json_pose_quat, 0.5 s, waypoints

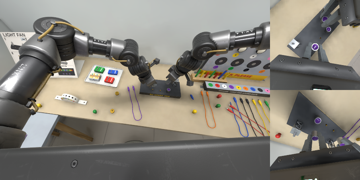R 519 -232 101, 20 17 -97, -64 77 0, 21. L 500 -131 110, 16 -47 -87, -94 -34 1, 21. Base. Camera 120 -4 637, 54 -2 -84, -4 -100 0
{"right": {"position": [0.519, -0.232, 0.101], "rotation": [0.125, -0.337, 0.932, 0.044], "gripper": 0.021}, "left": {"position": [0.500, -0.131, 0.110], "rotation": [0.151, 0.791, -0.555, 0.210], "gripper": 0.021}, "base": [0.000, 0.000, 0.000]}

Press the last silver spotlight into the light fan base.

{"right": {"position": [0.519, -0.231, 0.101], "rotation": [0.124, -0.337, 0.932, 0.044], "gripper": 0.001}, "left": {"position": [0.499, -0.135, 0.083], "rotation": [0.151, 0.790, -0.555, 0.212], "gripper": 0.000}}
